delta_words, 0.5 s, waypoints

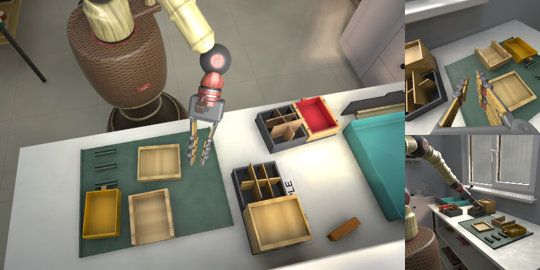R -19 716 307, -17 70 -69, -97 1 26, 20. Camera 853, -1 88 47, 100 1 0

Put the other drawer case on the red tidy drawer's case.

R left 63 down 12 near 41 tipnear 2 cw 33 tipleft 1
